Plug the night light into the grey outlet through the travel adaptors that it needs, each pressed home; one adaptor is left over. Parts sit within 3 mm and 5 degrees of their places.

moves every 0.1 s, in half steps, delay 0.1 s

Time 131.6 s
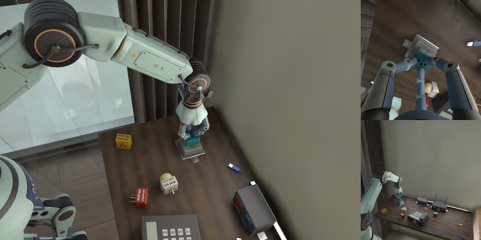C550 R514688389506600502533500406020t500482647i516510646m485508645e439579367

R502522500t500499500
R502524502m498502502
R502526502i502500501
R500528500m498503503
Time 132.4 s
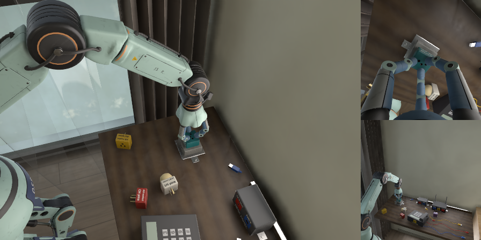C550 R514690389506600502533500406020t500482646i516510646m485509645e440581368

R500544502m496504504
R502504502m496504505
Ri503499501m495504505
Ri501499500
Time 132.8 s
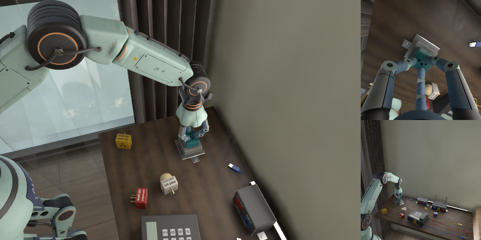C550 R514690389505600502533500406023t500480647i517510647m484509647e440581367

Rt500501500i499500500
Rt500501499
hold
R500506500t500501499
R498502500m495504502
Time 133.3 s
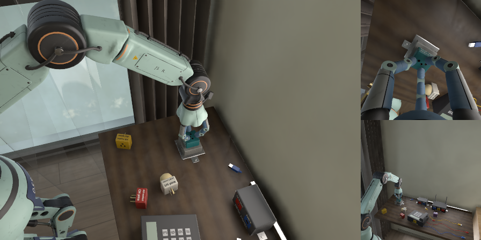C550 R514690389505600501533500406022t500481647i517509647m484509647e440581368

R498494500
R500484498
R500476498m499499499
R500472500m503497498
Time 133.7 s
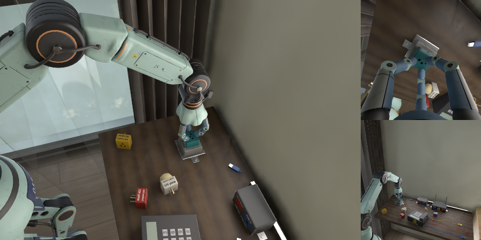C550 R514688389505600502533500406025t500481646i517509647m480513649e439579367

R500476500
R500488500
R500498500
hold
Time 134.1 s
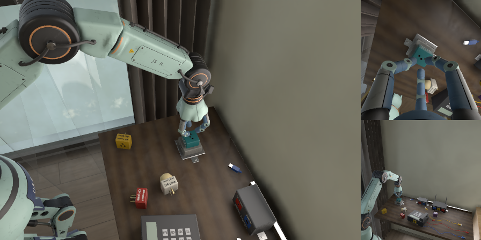C550 R514683389506600502533500406023t500481646i517509647m483510647e437577367

hold
Rt500483500i497498499m504498499
R500500500t500470502i497498500
Rt500461503
Rt500464499
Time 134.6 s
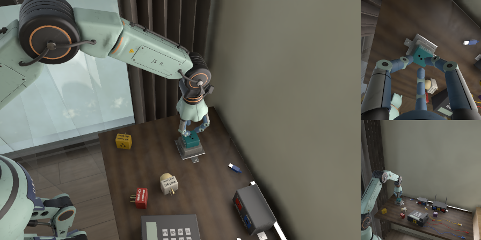C550 R514683389506600502533500406029t500467647i515508647m485509647e437577367

hold
hold
hold
hold
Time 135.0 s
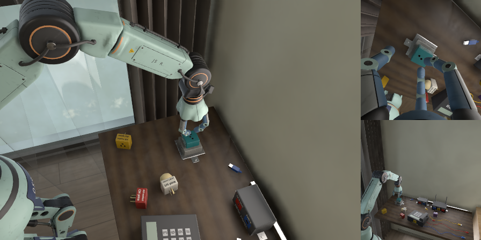C550 R514683389506600502533500406050t500432647i514508647m486508646e437577367

hold
R492498489500504502500
R482496473500508502500
R470494451500510502500
R456494433500512502500
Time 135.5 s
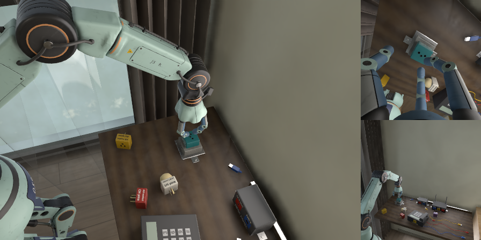C550 R512683386505600502530500405051t500431646i514508647m487508646e436575365

R447494419498514502500
R442496414498516502500
R442498412498516502500
R441498410499516504500
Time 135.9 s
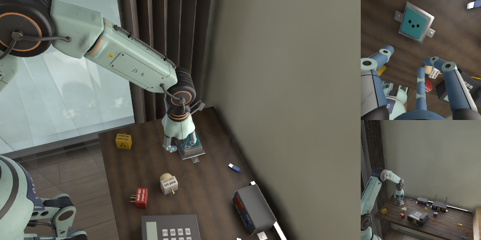C550 R501682370504600501520500402051t500431646i514508647m487508646e430566358

R442500414499516504500
R444502413498514502500
R442504412498514502500
R444508415499516504500
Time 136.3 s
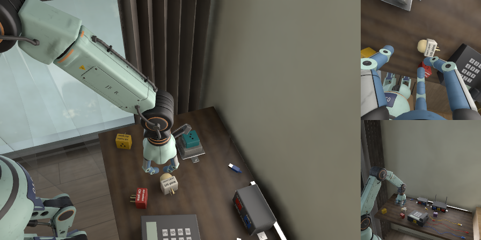C550 R488682350502600501509500400051t500431646i514508647m487508646e423559350

R453514428499514504500
R462516442498512502500
R474518460498508502500
R486520480498506502500
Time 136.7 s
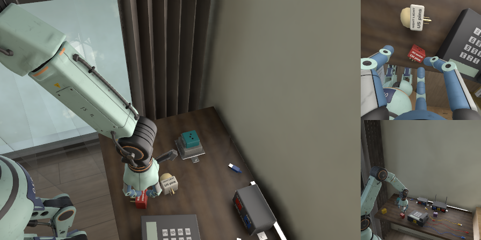C550 R477684333500600501498501400051t500431646i514508647m487508646e420556344

R495514493
hold
hold
R500508498
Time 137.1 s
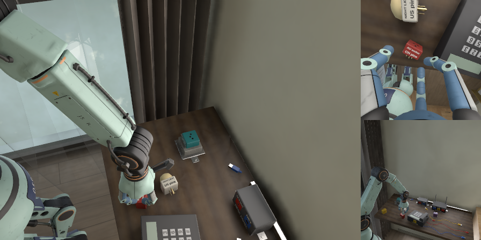C550 R475687331499600500495500400051t500431646i514508647m487508646e421557343

R499518494
R499530494500500498500
R499540496
R500544498
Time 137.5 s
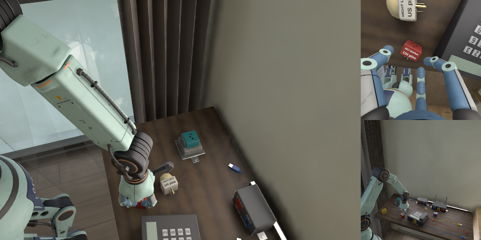C550 R475691330500600500495500400051t500431646i514508647m487508646e424558342

R500544500
R500536502
R501528504
R499520504
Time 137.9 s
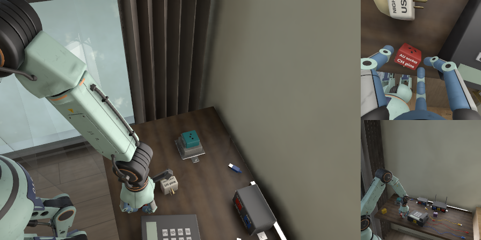C550 R475700330500600500495500400051t500431646i514508647m487508646e430563341

R500512502
R500506500
R500502500
hold
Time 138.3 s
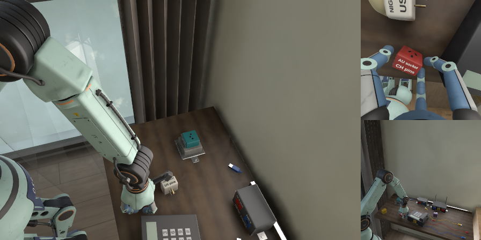C550 R475703330500600500495500400051t500431646i514508647m487508646e432565342

hold
Rt500514500i495497499m504498500
hold
Rt500512500i495497500m504498500
Rt500508500i496498500m504497500
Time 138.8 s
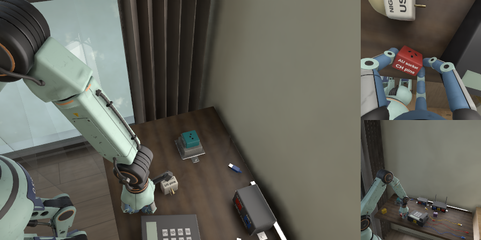C550 R475703330500600500495500400038t500443646i510506646m489507646e432565342

Rt500501500i496498500m504497500
Ri495497500m504497500
Rt500503500i497498498m502498498
Rt500509500i494496496m505496496
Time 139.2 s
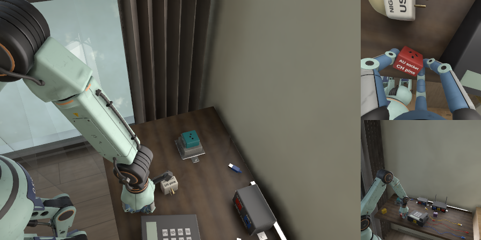C550 R475703330500600500495500400034t500443646i507505648m492505647e431565342

Rt500514500i491493493m510494493
Ri490492493m511493493
Rt500513499
hold
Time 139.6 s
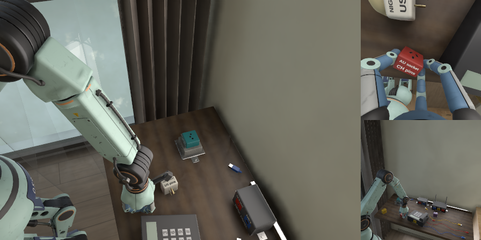C550 R475703330500600500495500400031t500446647i506505646m493505646e432565342

Rt500512499
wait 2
R502484502
R503464505500500498500
R506454511498498488500i491491493m509492493
